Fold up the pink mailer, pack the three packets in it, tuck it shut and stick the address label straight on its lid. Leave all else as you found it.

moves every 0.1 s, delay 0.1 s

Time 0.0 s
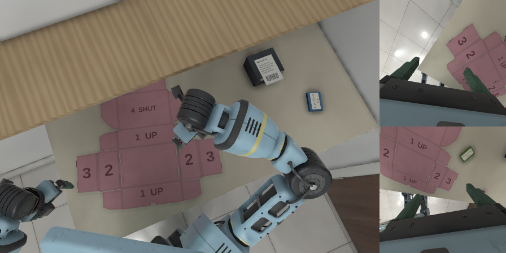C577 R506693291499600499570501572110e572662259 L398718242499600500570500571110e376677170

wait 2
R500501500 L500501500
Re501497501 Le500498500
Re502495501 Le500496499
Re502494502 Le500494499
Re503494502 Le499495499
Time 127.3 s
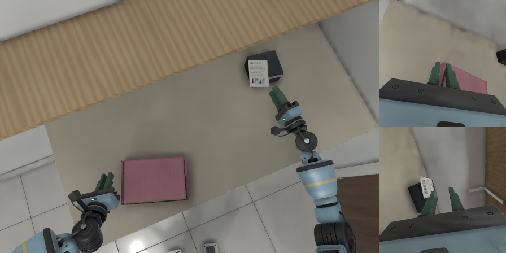C577 R581729339459508591500400509031e614718213 L435727262502562578595474518014e373668180

R492543513
R488528523
R486514528
R486507527499500499473
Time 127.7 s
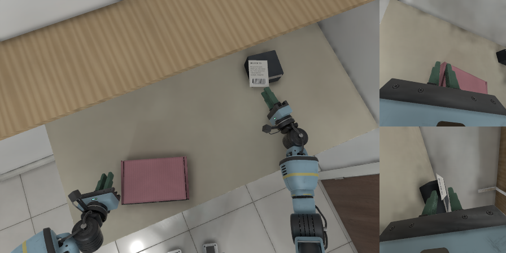C577 R578744346459507591501400508028e596723219 L435727262502562578595474518014e373668180

R491502517
hold
hold
hold
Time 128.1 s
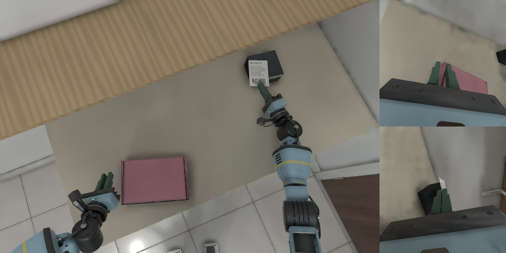C577 R575745352459508591500400509000e588716229 L435727262502562578595474518014e373668180

hold
hold
R502495491 L504501501497507503497
R502489481 L508501503494514506500
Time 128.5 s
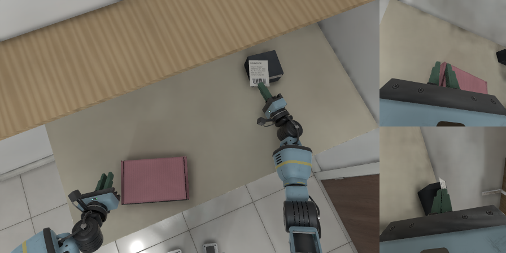C577 R575744351459508591500400509000e590718227 L436728262504564577596476515011e373667181

R501487475 L511501503493517506500
R500477478 L513502503492521508500
R499469482499500500500 L514504504490525510497e508474515
R496470487 L512502504491522508500e510474516
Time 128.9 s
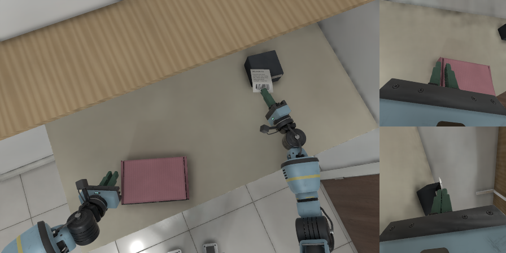C577 R575737342459509591499400510000e601723217 L440729263516572568599487491006e374663183

R495478492499500501500 L508501502494515506500e508480512
R493483495499499501500 L506503501495512505500e507484511
R493481495 L505501501496511504500e509484511
R493484494499499501500e526461511 L506500501495511504500e509484510
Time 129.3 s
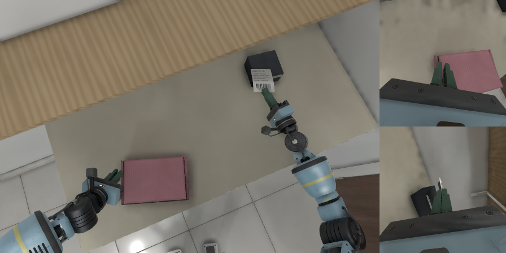C577 R573728339459510591500401511000e617713216 L444730264524579556595494469006e378653189

R486487486e524461509 L508500502494514505503e513481514
R477499475498499500500 L509505501493518507503e517480519
R470499470 L509501503493520508491e519480519
R465502466499499500500 L510502502491521509500e514498517
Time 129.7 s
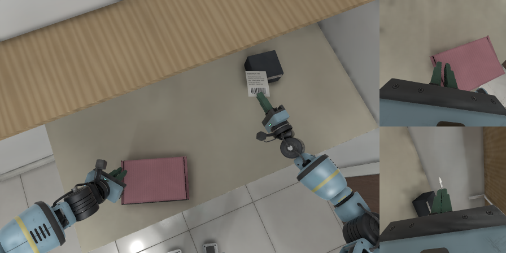C577 R564724330459511590500401513000e628696220 L448730265528587541584499445006e386643197

R461501464500498500500 L511502502491523509500e509514515
R458503460499498500500 L508504499493517506500e505514510
R457498460 L503499500497507502500e502506504
R456500458499499500500
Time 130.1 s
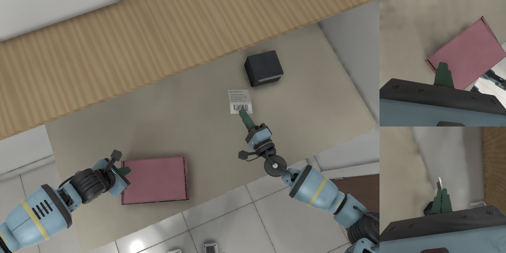C577 R549724316457512590500401514000e629695220 L451731266527593526569500428000e388647201

R455500458e488509506
R457499459500499500500e484510506
R456500459500499501500e480515506
R456501459499499501500e477519506
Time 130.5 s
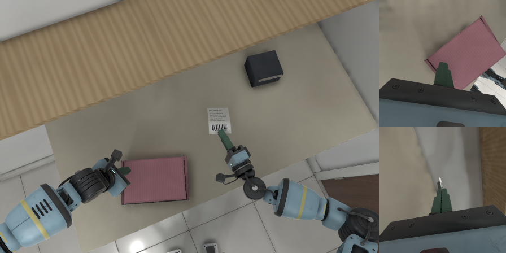C577 R529724298456513589499401515000e624699222 L451731266527593526569500428000e388647201

R457501459e474521506
R457500459500499500500e470523506
R456500458e466524505
R457500459499499501500e462524502
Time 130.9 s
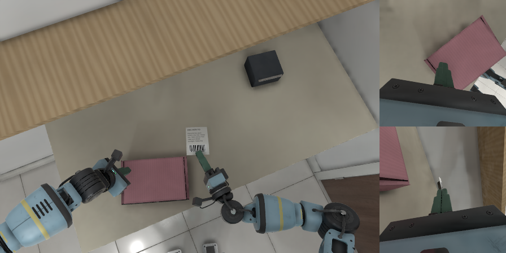C577 R510725280455514588499401516000e612708225 L451731266527593526569500428000e388647201

R456500459e458524500
R457501459499499500500e455524497
R457501459e453523495
R457501459500499500500e451521492
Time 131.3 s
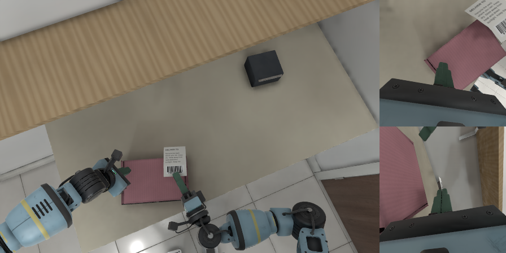C577 R490726262453515587499401517000e594719225 L451731266527593526569500428000e388647201

R457501459499499500500e451518488
R471499473e467511491
R489500490
hold
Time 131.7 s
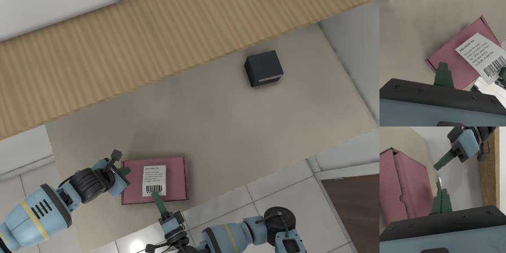C577 R475726248453516587499402518000e575726221 L450731266527593526569500428000e388647201

R501500501
hold
hold
hold
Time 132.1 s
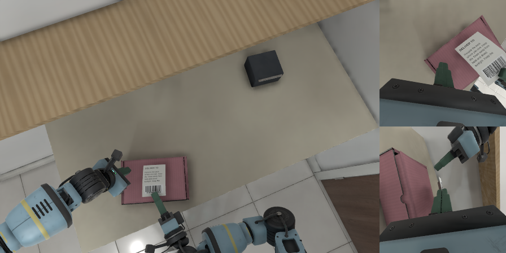C577 R475726248453516587499402518000e574726221 L451731266527593526569500428000e388647201

L500500499
hold
L500500499
hold
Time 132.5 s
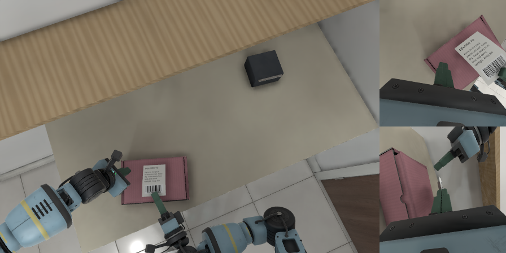C577 R475726249453516587499402518000e575726221 L451731265527593526569500428000e388647201

hold
R500510500500499500500
R500521500 L503500501
R500524499500499501500 L520503504
R499523499 L537506508
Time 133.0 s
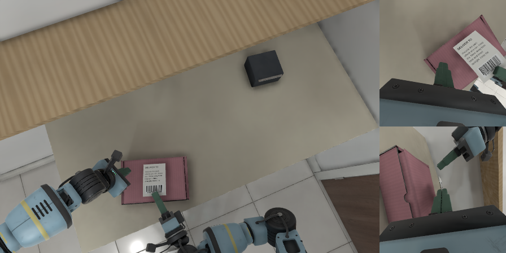C577 R475732249452516586499402518000e576728219 L452731266527593526569500428000e390648203

R500522500 L544509509
R500520500e501502497 L542511509e531503526
R500513500 L531517505
L517522503
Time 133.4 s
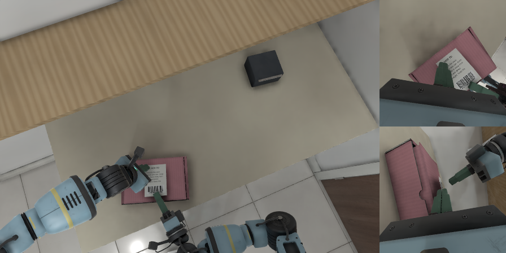C577 R476740249451516586499402518000e577729217 L468734269527593525569500428000e400649212

L508525501
L505523501
L503514501
L501512500
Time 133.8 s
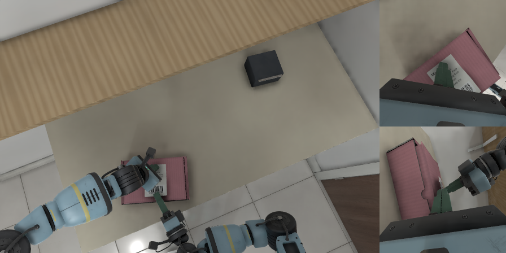C577 R475740249452515586499401517000e577729217 L473742270527593526569500428000e405654216

hold
L501512500
R500502500499500500514
R500499500
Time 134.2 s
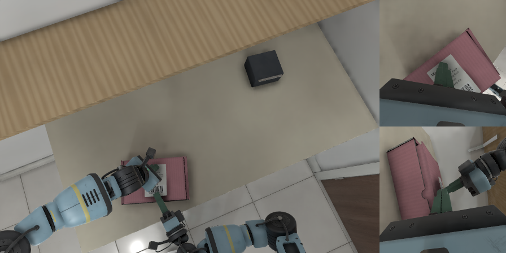C577 R475740248452515586498401517000e577729218 L473742270527593526569500428000e405654216

R500499500
R500501499
R501501497
R507499487
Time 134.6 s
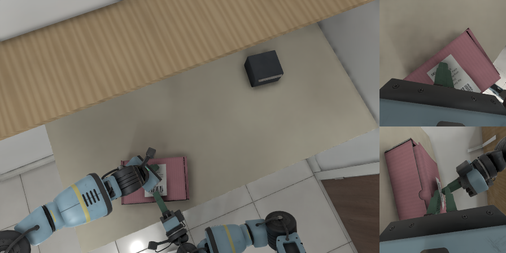C577 R475739249452516586498401517014e577728218 L473742270527593526569500428000e405654216

R514498477
R517494474500500501500e511505491
R516496476e510504492
R510506487e507504493
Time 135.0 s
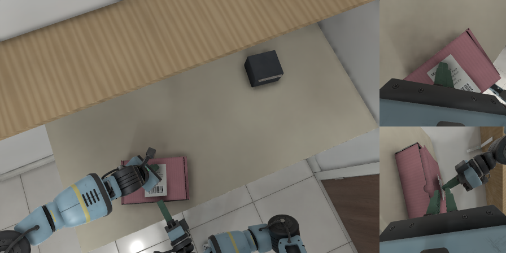C577 R480738240451516586499402518014e580730215 L473742270527593526569500428000e405654216

R503518499e504503495
R499524506e501502497
R499523506
R500514504
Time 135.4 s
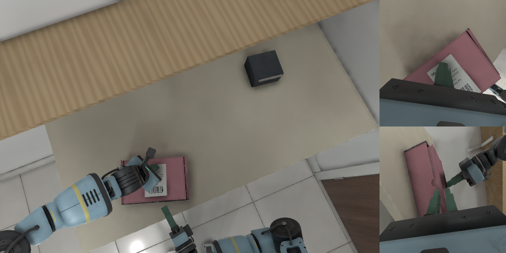C577 R482745237451516586499401517014e582732212 L473742270527593526569500428000e405654216

R500505502
hold
hold
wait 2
R500501502
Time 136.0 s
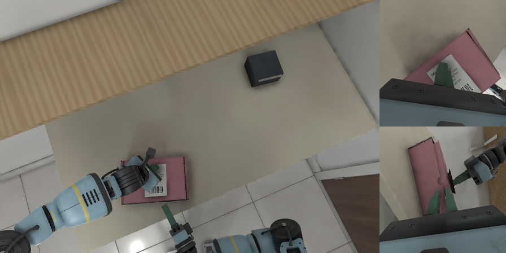C577 R482747238451516586499402517014e582732212 L473742270527593526569500428000e405654216

hold
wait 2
L502512491e500501500
L503511482e499497499
L503510474e497499498
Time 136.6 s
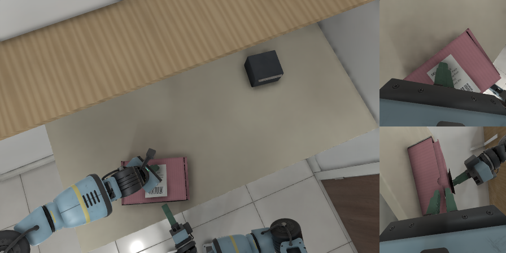C577 R482747238451516586499402517014e582732212 L474742268527592527569501428000e405652215

R499500500 L501510471
L502510468
L503509466
L503510466
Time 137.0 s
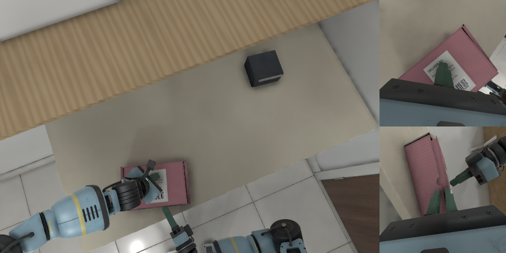C577 R483747236451516586499402518014e582733211 L474742261527592530570502428000e402651214

L503510465
L502510464
L502510465e497502498
L502511474
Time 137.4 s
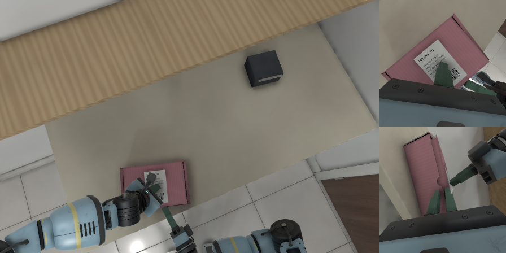C577 R483747236451516586499402518014e582733211 L475741250527591530570503428000e398651211

L501512482
hold
hold
hold
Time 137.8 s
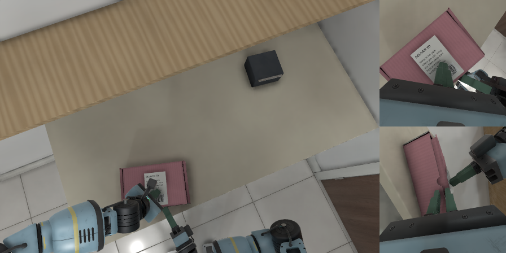C577 R483747236451516586499402518014e582733211 L475741248528592529569502428000e398651210

R518493502500501500507 L492490492496501501520
R538487496500501500529e536491501 L481469493496501501540
R549486497e547484502 L464463499499500500536e467483465
R551489502501500500530e551480502 L449474497499500500540e458497454
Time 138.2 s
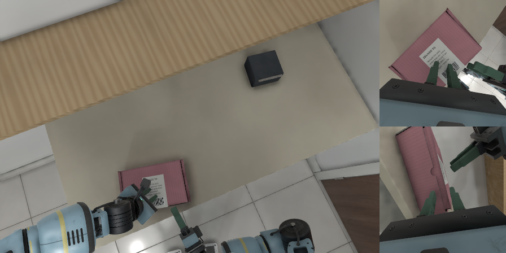C577 R496743235452516586499402518043e595729211 L467731246527592527569501428035e391644203

R551491506e553476500 L439483495499500500529e457508448
R550490507500500500530e552472498 L439483496499500500537e462510447
R551491507e552468495 L440484496e470508449
R548492507e548467492 L445484497e478505455
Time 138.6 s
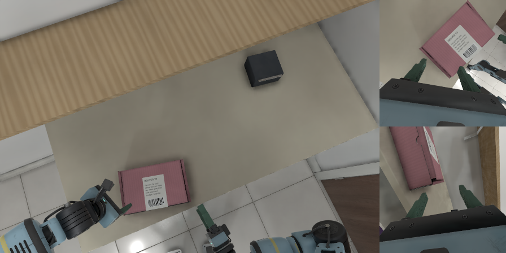C577 R515739237451516586499402518085e612721211 L444724245528593526569499428085e377647185

R530494505 L466490497
L488498499
hold
hold
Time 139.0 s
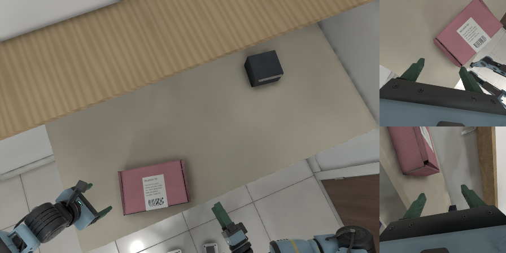C577 R526737238451516586499402518087e626711209 L432721244528593526569499428086e371649172

L501500500
hold
R500501499 L501500500
hold
R500501499
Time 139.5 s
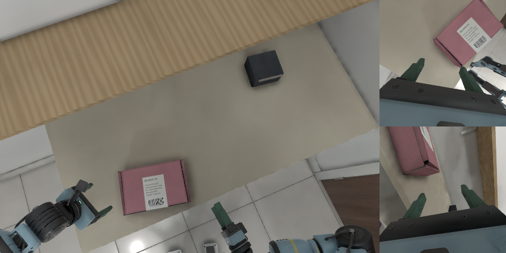C577 R526737238452516586499402517087e625712208 L433720244527593526569500428086e371649173

hold
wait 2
B497502500
B487508500
L500500499 B474517500
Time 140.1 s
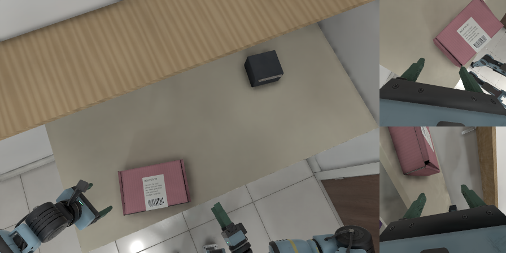C577 R525738237452516586499402518087e624712206 L432721243527593525569499428086e370649171

L499499496501500500500 B463524500
B455528499
B453529499
R501500500 B457528500
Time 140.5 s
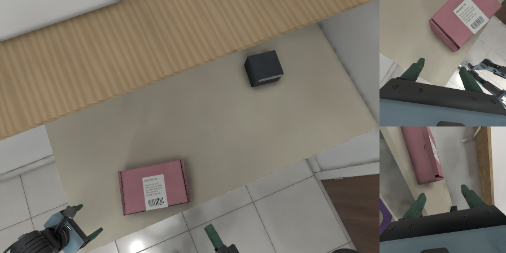C577 R518737219452516586499402517087e619712192 L425721225527593526569500428086e364649157

B465523500
B476515500
B490506500
hold
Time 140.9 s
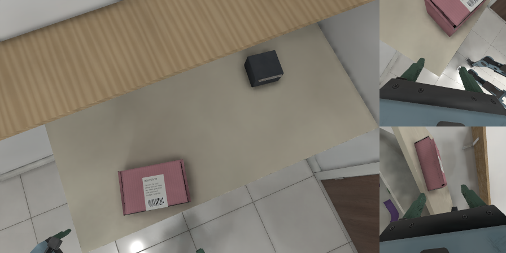C577 R512737203452516586499401517087e611712173 L418720209527592526569500428086e357649138

hold
hold
hold
hold
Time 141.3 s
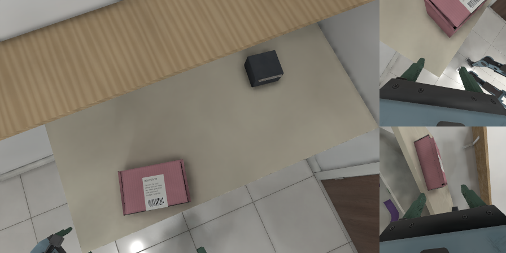C577 R513737204452516586499402518087e612712174 L419721211527593526569500428086e357649139

hold
hold
R499492524498501501485 L510503508500499500490
R498484546494504502480 L520505516500499500481
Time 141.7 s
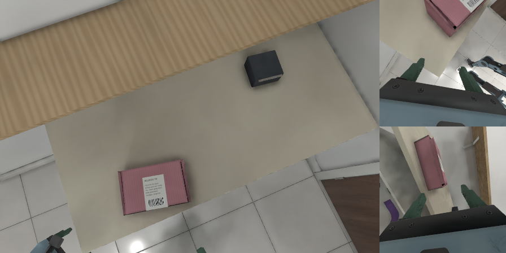C577 R512736208452516586500402518087e612711175 L421721211527593526569500428079e358648141

R498488548485510506500e490489523 L525507520500498500500
R497498535476516510477e481499522 L525507520500498500490
R495502524472519512500e475505519 L524506519500498500500
R495504518471520512500 L524505519500498500491
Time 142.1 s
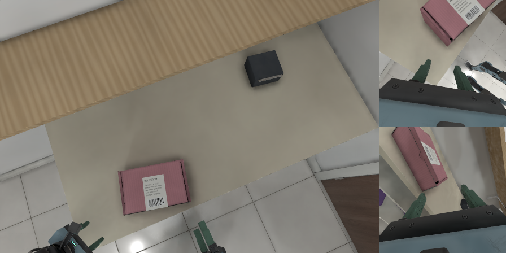C577 R512733223465533587516410541086e608708183 L430724219526593526571500429057e363647152

R495506517470520511483 L524506519
R495507516470519511494 L524506520500498500490
R495506515471519512500 L524506519e521499525
R494506514471520512497 L524506519501498499491e521499523
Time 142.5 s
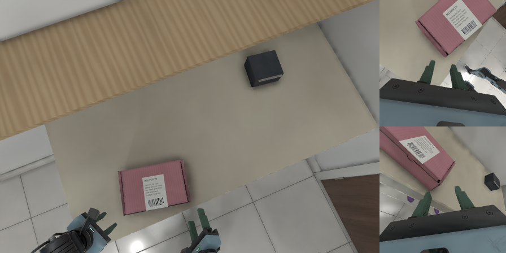C577 R509735231481564574546439565058e597711189 L440726227525593527573500432038e372648164

R493505514471520512500 L524506519
R492504513471520512497 L524506519500498500490
R492503513471519512500e478500510 L524506519500498500500
R492503513471519512497e479499509 L524507518500498500491
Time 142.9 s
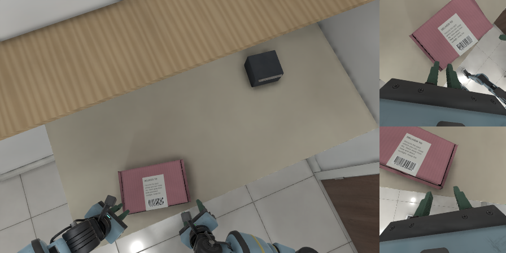C577 R506736236485587546575480563052e586713194 L451729235525593528575500434019e381648174

R492503513471520512500 L524506519
R490502512471520512500 L524505519500498500490
R490503512471520512500 L523507519500498500500
R490506512473518511500 L522506517
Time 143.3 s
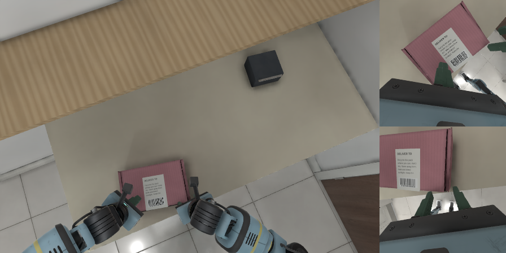C577 R502737242476596511591519538049e577713197 L461731244524593528576500436000e392651182

R492515508482512508500 L514503510501499500500
R495520503492506504497 L505502504
R498515500 L503508501e504502502
L506516501e508506504
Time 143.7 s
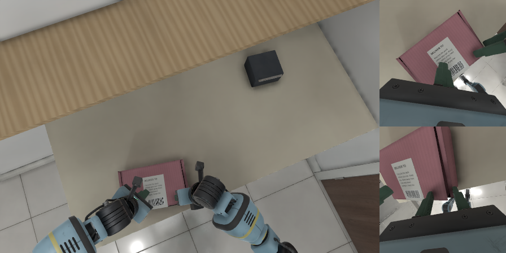C577 R499743245466594493592535516046e570715197 L466733248524593529577500436000e399654186

L508521501e511510506
L507520502
L504513500
hold
